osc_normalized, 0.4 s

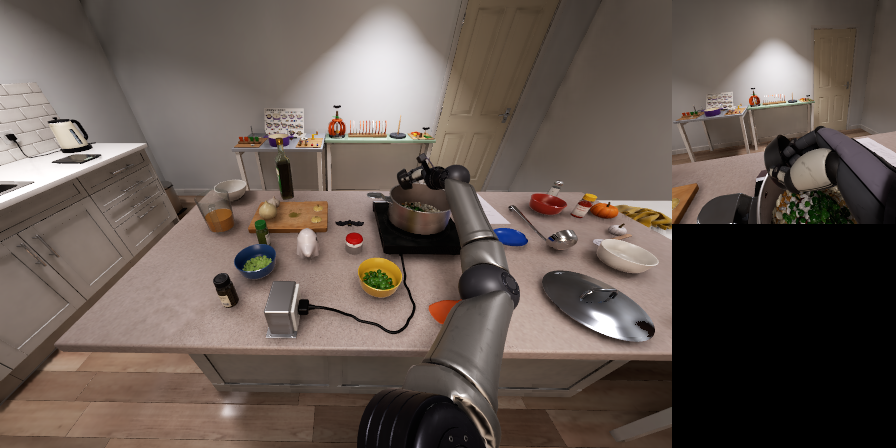R 366 -767 1150, 82 4 -56, 12 -99 12, 0, tips 14 36 103, 17 47 105, 3 42 105, -10 45 101. Base. Head -51 35. Camera 104 -72 1468, 51 -63 -58, -78 -63 0

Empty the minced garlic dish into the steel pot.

[-0.030, -0.019, 0.029, 0.227, -0.387, 0.001, 1.00, 0.000, 0.000, 0.000, 0.000, 0.000, 0.000, 0.003, -0.005, -0.006, 0.000, 0.000, 0.000, 0.000, 0.000, 0.000, 0.000, 0.000]
